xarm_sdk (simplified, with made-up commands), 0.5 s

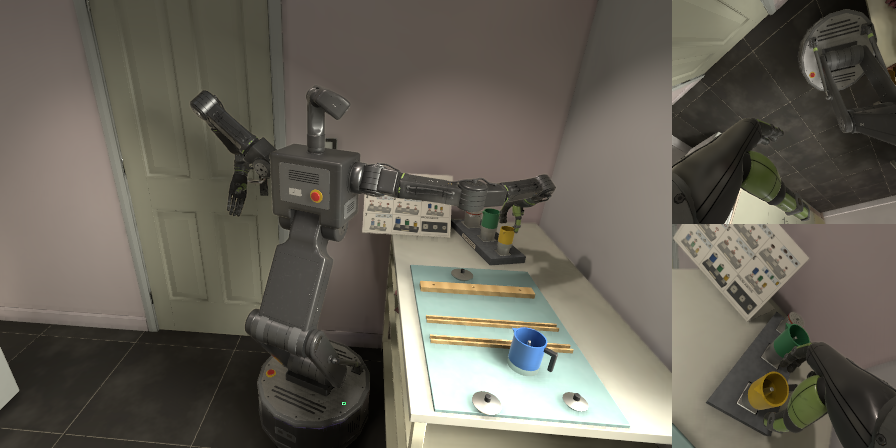R 366 -668 154, 1 0 -100, 81 58 1, 70, tips 15 4 125, 24 89 126, 6 89 126, -10 41 66, -21 39 60. L 25 379 162, -88 -37 -30, -21 -25 94, 96, tips 15 12 123, 21 -106 124, 4 -106 125, -13 -107 122, -28 -104 102. Base. Camera -1175 -651 785, 82 39 -42, 44 -90 2
right.set_servo_cartesian([366.2, -667.9, 154.3, 179.6, 0.1, 125.8])
right.set_gripper_position(622)
right.move_thumb(15.3, 4.0, 124.7)
right.move_index(23.9, 89.3, 125.9)
right.move_middle(6.5, 89.3, 125.7)
right.move_ring(-9.7, 40.7, 65.5)
right.move_little(-21.4, 39.4, 59.8)
left.set_servo_cartesian([25.3, 378.7, 161.9, 107.4, 8.4, -64.7])
left.set_gripper_position(850)
left.move_thumb(15.0, 12.0, 123.1)
left.move_index(21.1, -105.7, 124.2)
left.move_middle(4.0, -106.2, 125.3)
left.move_ring(-12.5, -106.9, 121.5)
left.move_little(-28.1, -104.4, 102.2)
base.move(0.0, 0.0, 0.0)

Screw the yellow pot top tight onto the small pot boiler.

right.set_servo_cartesian([364.2, -668.5, 141.7, 179.6, 0.1, 125.9])
right.move_thumb(15.4, 3.3, 124.7)
right.move_index(24.0, 89.7, 125.8)
right.move_middle(6.4, 90.2, 125.7)
right.move_ring(-9.7, 40.7, 65.1)
right.move_little(-20.8, 39.5, 59.1)
left.set_servo_cartesian([24.7, 378.6, 161.9, 107.4, 8.4, -64.7])
base.move(0.1, 0.1, 0.0)
